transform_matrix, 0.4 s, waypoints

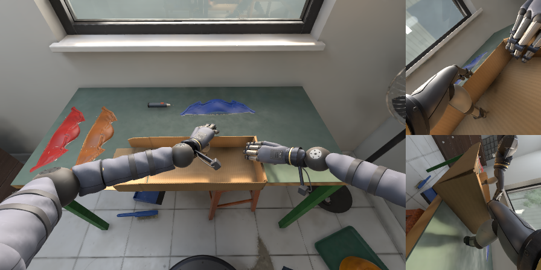R 529 -216 804, 57 14 -81, 4 98 20, 62, tips 14 11 125, 21 88 126, 3 90 125, -13 87 122, -28 94 107. L 581 -33 824, 36 -19 -91, -81 42 -41, 96, tips 15 8 123, 21 -106 124, 4 -106 126, -13 -107 122, -28 -105 102. Base. Head 0 50. Camera 127 0 1419, 64 0 -77, 0 -100 0
right matrix: -0.820 0.044 0.570 0.529 0.150 0.979 0.139 -0.216 -0.552 0.200 -0.810 0.804; gripper: 0.062; thumb: 0.014 0.011 0.125; index: 0.021 0.088 0.126; middle: 0.003 0.090 0.125; ring: -0.013 0.087 0.122; little: -0.028 0.094 0.107
left matrix: -0.463 -0.810 0.361 0.581 -0.886 0.423 -0.189 -0.033 0.000 -0.407 -0.913 0.824; gripper: 0.096; thumb: 0.015 0.008 0.123; index: 0.021 -0.106 0.124; middle: 0.004 -0.106 0.126; ring: -0.013 -0.107 0.122; little: -0.028 -0.105 0.102
base: 0.000 0.000 0.000
head: -0.002 0.874

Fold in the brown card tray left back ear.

right matrix: -0.905 0.068 0.419 0.526 0.065 0.998 -0.022 -0.204 -0.420 0.007 -0.908 0.863; gripper: 0.096; thumb: 0.015 -0.012 0.123; index: 0.021 0.105 0.124; middle: 0.004 0.107 0.125; ring: -0.013 0.106 0.121; little: -0.028 0.105 0.102
left matrix: -0.416 -0.827 0.377 0.585 -0.909 0.380 -0.171 -0.019 -0.002 -0.414 -0.910 0.893; thumb: 0.015 0.012 0.123
